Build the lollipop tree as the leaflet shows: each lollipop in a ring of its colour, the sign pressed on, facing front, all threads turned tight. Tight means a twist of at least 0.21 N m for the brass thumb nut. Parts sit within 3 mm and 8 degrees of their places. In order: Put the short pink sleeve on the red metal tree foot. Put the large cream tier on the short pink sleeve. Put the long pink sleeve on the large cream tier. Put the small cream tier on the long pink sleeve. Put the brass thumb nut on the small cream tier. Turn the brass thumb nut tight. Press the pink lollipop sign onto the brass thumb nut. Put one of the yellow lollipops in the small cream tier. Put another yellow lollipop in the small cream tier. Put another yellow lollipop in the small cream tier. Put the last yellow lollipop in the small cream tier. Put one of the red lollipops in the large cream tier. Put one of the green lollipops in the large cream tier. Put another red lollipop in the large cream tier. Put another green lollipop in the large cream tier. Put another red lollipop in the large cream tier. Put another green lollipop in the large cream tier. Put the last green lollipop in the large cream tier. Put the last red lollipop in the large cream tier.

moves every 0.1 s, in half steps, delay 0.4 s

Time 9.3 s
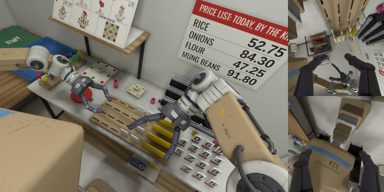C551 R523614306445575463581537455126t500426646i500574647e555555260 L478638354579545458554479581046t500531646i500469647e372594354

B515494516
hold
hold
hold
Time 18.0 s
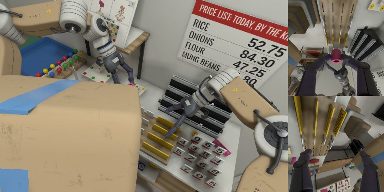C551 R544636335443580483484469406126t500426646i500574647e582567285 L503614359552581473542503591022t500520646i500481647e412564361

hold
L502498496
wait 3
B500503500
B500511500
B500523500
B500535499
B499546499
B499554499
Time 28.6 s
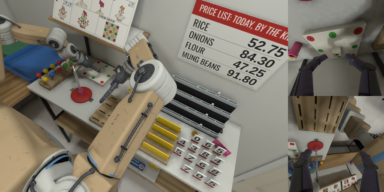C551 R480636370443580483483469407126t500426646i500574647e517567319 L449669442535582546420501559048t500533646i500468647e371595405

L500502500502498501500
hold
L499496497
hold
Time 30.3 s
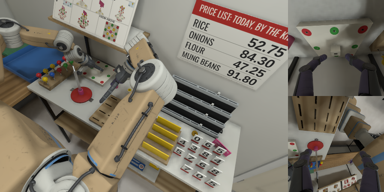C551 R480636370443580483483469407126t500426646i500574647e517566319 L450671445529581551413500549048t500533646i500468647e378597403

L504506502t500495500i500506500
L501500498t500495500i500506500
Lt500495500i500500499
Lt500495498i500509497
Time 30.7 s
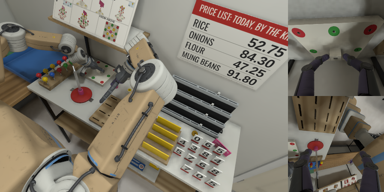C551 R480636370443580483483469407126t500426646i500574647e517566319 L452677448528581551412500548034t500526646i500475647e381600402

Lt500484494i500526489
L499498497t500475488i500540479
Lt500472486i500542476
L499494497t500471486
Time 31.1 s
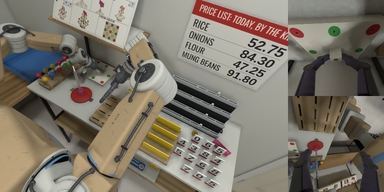C551 R480636370443580483483469407126t500426646i500574647e517566319 L453678449529581552413500548027t500521646i500478647e382601401

L495478496499502497500
L490456493501504494500t500472486
L482428483501506489500
L472408469499508488500e438450515
L471396458498508490500
L473394450498506495500
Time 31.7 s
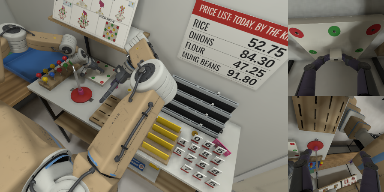C551 R480636370443580483483469407126t500426646i500574647e517566319 L453677449529581551413501549023t500520645i500480646e381601402

L477390445498506495500
L479390446497504496500
L484390453496504498500e484434488
L489384457494504499500e488414479
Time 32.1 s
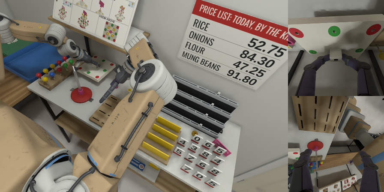C551 R480636370443580483483469407126t500426646i500574647e517567319 L448661444537579549416507553023t500520645i500480646e369592405

L493388459492504498500e490406469
L492398456492502498500e490410464
L486422440495502502500e488424464
L477444421498502504500e485426460
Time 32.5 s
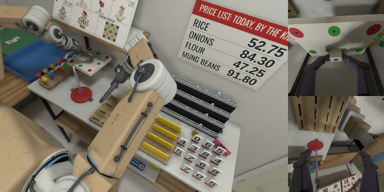C551 R480636370443580483483468407126t500426646i500574647e517566319 L444639434542578547418510556023t500520645i500480646e362580404

L469474406503498508500e496426452
L465492400507494510500e512420442
L469504415508490512500e530436445
L480506440508490512500e541452455
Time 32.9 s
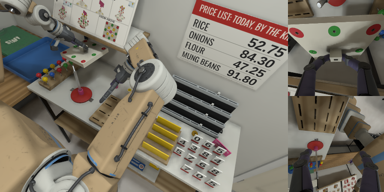C551 R480636370443580483483469407126t500426646i500574647e517566319 L441620424543580542419514557023t500520645i500480646e359562397

L490506464504492511500e536468466
L493502481504494506500e524478476
L495500491e512490488
hold
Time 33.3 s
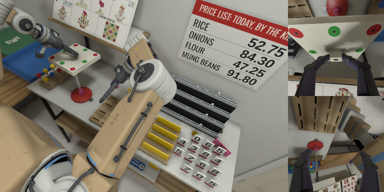C551 R480636369443580483483469407126t500426646i500574647e517567319 L435618407537580547417507555023t500520645i500480646e359547386

L498496495499500502500
hold
hold
hold
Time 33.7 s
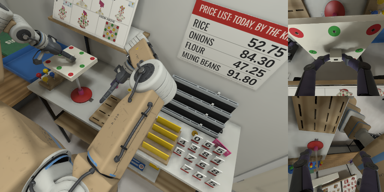C551 R480636370443580483483469407126t500426646i500574647e517566319 L433619402531580551414501551023t500520645i500480646e364542381

hold
hold
L501506498501502498500
L501516498
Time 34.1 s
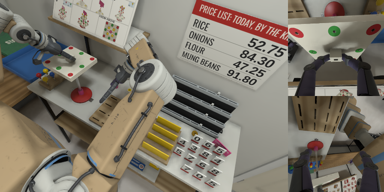C551 R480636370443580483483469407126t500426646i500574647e517566319 L433619402530581550414500551023t500520645i500480646e365541380

L499524497501502498500
L499526497
L499532497
L499538497
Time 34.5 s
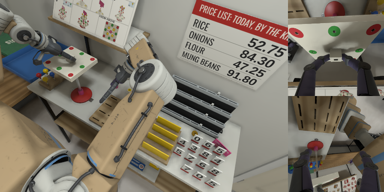C551 R480636369443580483483469407126t500426646i500574647e517566319 L433620402531581550414501552023t500520645i500480646e365542381

L499542497
L497546496
L497556496
L497566496e539538520
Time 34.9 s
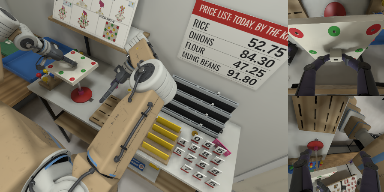C551 R480636370443580483483469407126t500426646i500574647e517566319 L433627402532580550415501552023t500520645i500480646e367545383

L496572498e542542519
L496570498
L496570498
L497570496
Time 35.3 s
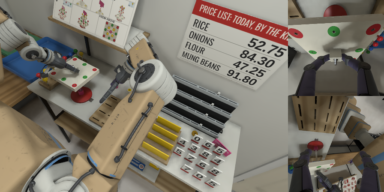C551 R480636369443580483483469407126t500426646i500574647e517566319 L433638402532580550415501552023t500520645i500480646e373550387

L496560498
L496550498
L496536498
L496526498
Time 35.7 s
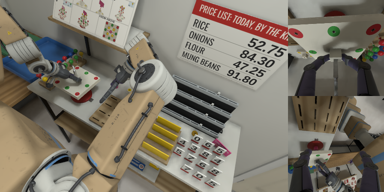C551 R480636369443580483483469407126t500426646i500574647e517566319 L433654402532580550415501552023t500520645i500480646e381559391

L496518498
L496512498
hold
hold
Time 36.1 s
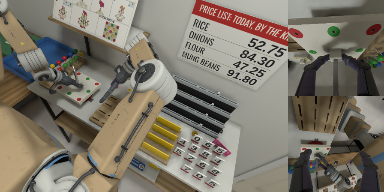C551 R480636369443580483483469407126t500426646i500574647e517566319 L433664402532580550415501552023t500520645i500480646e386568394

hold
L498498499t500479491i500533484
Lt500493497i500512496
Lt500501500i500499500
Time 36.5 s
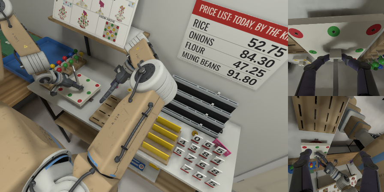C551 R480636369443580483483469407126t500426646i500574647e517566319 L433666402532580550415501552023t500520645i500480646e387571395

Lt500503500i500497500
Lt500505500i500496500
Lt500511501i500491500
Lt500508501i500491500
Li500494500
Li500499500
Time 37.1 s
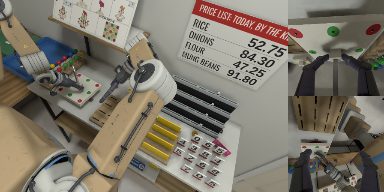C551 R480636369443580483483469407126t500426646i500574647e517566319 L433666402532580550415501552029t500522645i500477647e387571395

hold
L498494495
L493480486t500501500
L489466475e507466481
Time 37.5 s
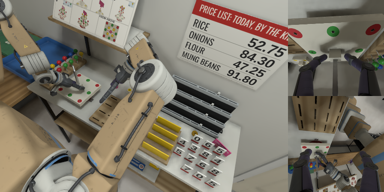C551 R480636369443580483483469407126t500426646i500574647e517566319 L433667402532580550415501552046t500531646i500468647e387571395

L496460461502500501500
L512464450501502503500
L538478452501504503500
L562492462501506503500
L583504488501506503500
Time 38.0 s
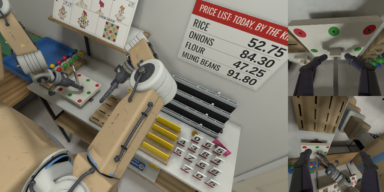C551 R480636370443580483483469407126t500426646i500574647e517566319 L432663400532580550415501552045t500531646i500469647e388568393

L593512513501510503500
L592516540500512500500e506538516
L580518559501514498500e494538523
L574518574499514497500e487538527
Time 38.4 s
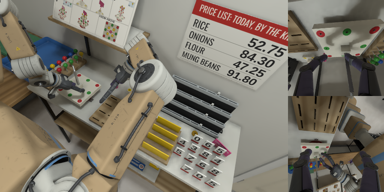C551 R480636369443580483483469407126t500426646i500574647e517566319 L439659391532580550416499554046t500532646i500469647e397563385

L571518579499516497500e490542526
L565518579499516497500e495540520
L559518572499514497500
L546514557499512497500
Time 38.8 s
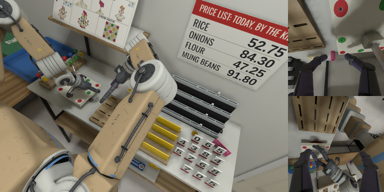C551 R480636369443580483483469407126t500426646i500574647e517567319 L458662398534581548420498560046t500532646i500469647e400570386

L530514540501508498500
L516510523e499532506
L508506511501502498500e498530508
L502502505
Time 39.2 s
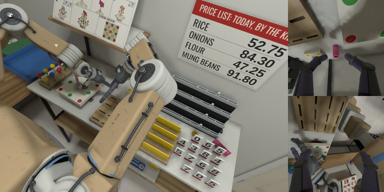C551 R480636370443580483483469407126t500426646i500574647e517566319 L472667413539581543427499568046t500532646i500469647e401577389

L499500502
hold
hold
L506512507t500495500i500505500
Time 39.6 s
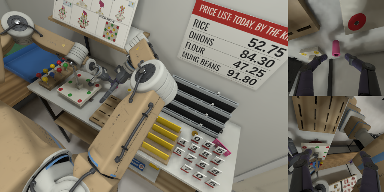C551 R480636369443580483483469407126t500426646i500574647e517566319 L478670419541581542429500571046t500532646i500469647e401583390

L512526512
L514530513t500495500i500505500
L511522510t500495500i500505500
L506514507t500495500i500505500e507530499
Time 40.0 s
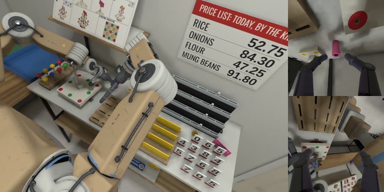C551 R480636369443580483483469407126t500426646i500574647e517566319 L478670419541581541429500571046t500532646i500469647e401584390

L503506504t500495500i500505500e503526504
L499502502t500495500i500505500
Lt500495500i500505500
Lt500495500i500505500
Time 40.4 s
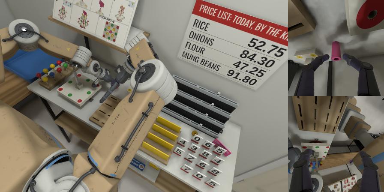C551 R480636370443580483483469407126t500426646i500574647e517566319 L481676422541581541429500571034t500525646i500475647e404590389

Lt500495498i500509497
Lt500489495i500518493
Lt500484493i500525489
L496494498
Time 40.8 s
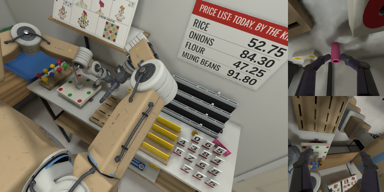C551 R480636369443580483483469407126t500426646i500574647e517566319 L481677423541581542429500571023t500520646i500480647e404593389

L493476497t500484494
L485452493500496500500
L467430485500492500500
L449414476500488500500
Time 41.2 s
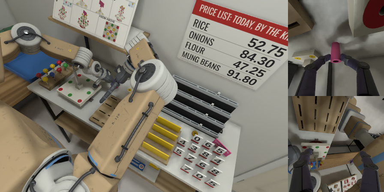C551 R480636369443580483483469407126t500426646i500574647e517566319 L481677423541581542429500571020t500518646i500481646e404593389

L437408470500486500500e458426509
L433410469500486500500e459426503
L428406469500486500500
L430408470499484502500
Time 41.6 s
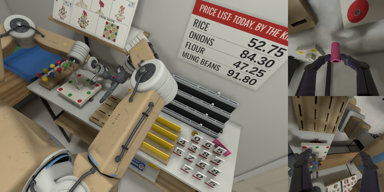C551 R480636369442580483483469407126t500426646i500574647e517566319 L477667421540581543427500568020t500518646i500481646e401587391

L430410470499484502500
L431410468499484502500e461426475
L430410470499484502500e456414462
L431412468499484502500e454412452
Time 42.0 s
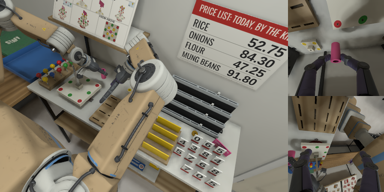C551 R480636369442580483483469407126t500426646i500574647e517566319 L463648415537580547421501561020t500518646i500481646e391571393

L429414467499486502500e450416446
L434426467499486502500e450428446
L443452471499488502500e462456463
L455476474499490502500e474476479
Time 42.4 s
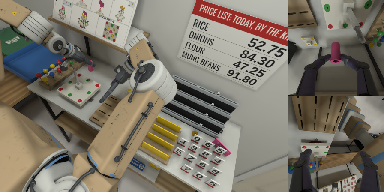C551 R480636369442580483483469407126t500426646i500574647e517567319 L450631410531580551415501552020t500518646i500481646e382556388

L469494481
L480500486499496502500
hold
hold
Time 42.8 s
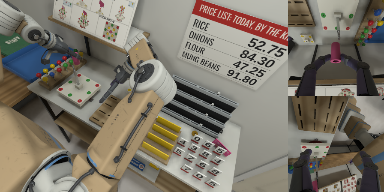C551 R480636369443580483483469407126t500426646i500574647e517567319 L437618404527580553410500545020t500518646i500481646e371541378

hold
hold
hold
hold
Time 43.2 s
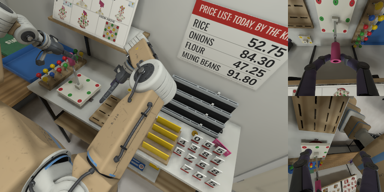C551 R480636370443580483483469407126t500426646i500574647e517567319 L433618402525581554409500542020t500518646i500481646e369539377

L497508496
L495520497
L495526497
L497528496
L499536497
L499544497
L499550497
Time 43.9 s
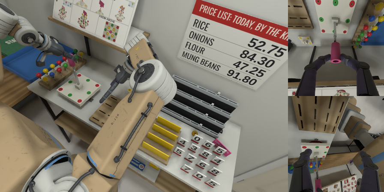C551 R480636369443580483483469407126t500426646i500574647e517567319 L433620402525581554409500542020t500518646i500481646e370540378

L499554497
L499564497
L497570496e539540520
L497568496e537540520
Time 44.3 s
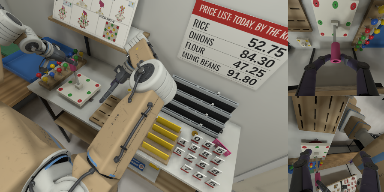C551 R480636369443580483483469407126t500426646i500574647e517567319 L433628402525581554409500542020t500518646i500481646e374544381

L497556496e532538517
L497542496e524532515
L496530498e515524511
L496520498
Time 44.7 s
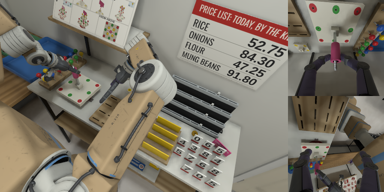C551 R480636369443580483483469407126t500426646i500574647e517567319 L433642402525581553409500542020t500518646i500481646e381551384

L496514498
hold
hold
hold
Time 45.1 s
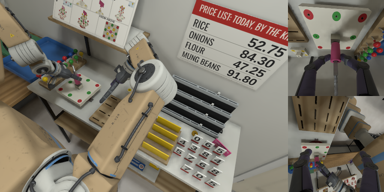C551 R480636369443580483483469407126t500426646i500574647e517566319 L433652402525581554409500542020t500518646i500481646e387557387

R503504504505494494500t500512500i500488500 Lt500492497i500513495
R508510511510488487500 L497498496t500499500i500501500
R511514518516482481500t500510499i500489499 Lt500502500i500498500
R512518521517480477500t500507499i500490499 Lt500504500i500497500
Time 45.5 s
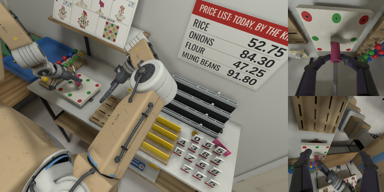C551 R480636369443580483483469407126t500426646i500574647e517567319 L433654402525581554409500542020t500518646i500481646e388558387

R514518522519478474500t500506500i500489500 Lt500511500i500491500
R517520521521478474500t500506500i500488500 L499494497i500490500
R519520522521478474500t500506500i500488500 L494480489i500494500
R519522522521478474500t500507500i500488500 L490466480498500499500t500502500
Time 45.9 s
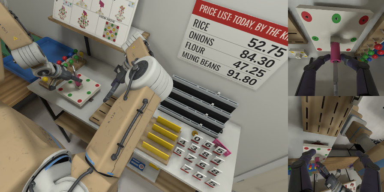C551 R482638372450585484489476404107t500438646i500561647e513565321 L433654402525581554409500542023t500519646i500479647e388558387

R517520521519478474500t500508500i500488500 L481466478491502496500i500501500
R516520523520478476500t500508500i500488500e477504511 L475472482484504492500
R516520523520478476500t500508500i500495500e483510512 L468478492477504487500
R516524523519476474500t500508500i500495500e486512511 L465480499474504486500
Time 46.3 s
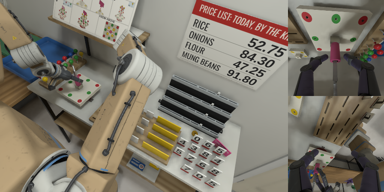C551 R486643377468594490501490401086t500445646i500548647e507563323 L433653401525581553409500542042t500529646i500470647e388557387

R517522521519478474500t500508500e489510510 L461480508473504483500
R519520522520478476500t500503500i500493499e496512509 L459480516474504481500
R519522520520478476500t500519496i500471491e498514508 L455480521472502480500
R521522521519476474500t500505500i500500501e498518510 L452480526470502479500
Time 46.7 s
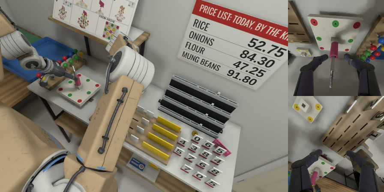C551 R490648383486599499516502401063t500455646i500535647e502562325 L428647398530584545410509544042t500530646i500471647e373554390

R519522522519476474500t500504500i500500501e499520511 L452478528471504478500
R520524523519478474500t500495502i500514504e502522510 L450478527471504478500
R521524521521478474500t500498501i500508501e505522509 L451480526471504478500
R521522521521478474500e507526508 L452480526471502478500
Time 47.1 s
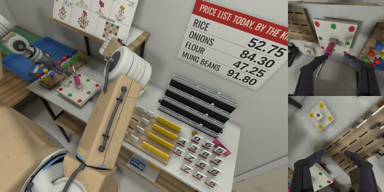C551 R495653388503599512533510406043t500466645i500525645e501564326 L420644401542587527414529542042t500530646i500471647e343562395

R521522521518478475500e509530509 L452480528471502478500
R520524523518478475500e508534511 L452480528470504479500
R520524523519478474500e509534509 L455482525472504480500
R520524523519476474500e508538511 L459484523474502481500
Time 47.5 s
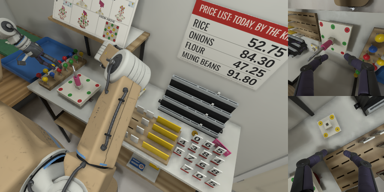C551 R499658394519595526550514414045t500468646i500529647e502568327 L410640407556583507421550536042t500530646i500471647e318576390

R519522525519478474500e507540510 L468486516481502484500
R518524524519480474500e506548511 L478490510487502490500
R517526525517480473500e500552513 L487492505492502494500
R517526525516482474500e498552514 L493494501495500497500
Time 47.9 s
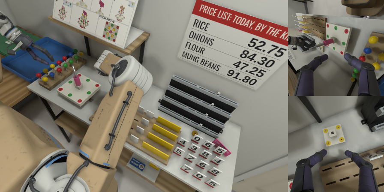C551 R504663399530586541566513426048t500468646i500532647e504574329 L400636413568573489431568525042t500530646i500471647e308584384

R511522523513488477500e491546509 L498496499
R506514516508492482500e490538507
R503510508505496489500e495532506
R503506504503498493500e496524503
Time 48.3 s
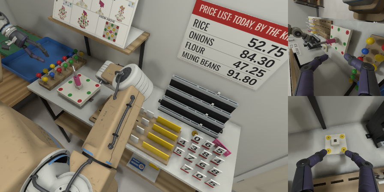C551 R507668405537574556578507438048t500468646i500532647e506582331 L395634416574565481438576518042t500530646i500471647e307586383

R504500502e499516502
Re501510498
R502498496
hold
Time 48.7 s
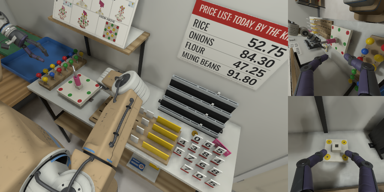C551 R509672410543565563582500443048t500468646i500532647e505590332 L395634416574564480438577516042t500530646i500471647e307586383

hold
hold
hold
hold
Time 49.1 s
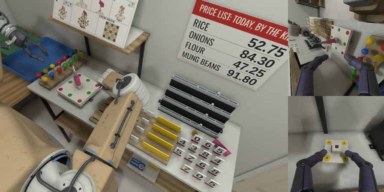C551 R510673410544564563583499444048t500468646i500532647e505592332 L395634416574564480438577517042t500530646i500471647e307586384

R501496498
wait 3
R510508507t500505500i500495500e505520503
R518518517e509536500
R521522521t500505500i500495500
R517518517t500506500i500495500
R509510509t500506500i500495500
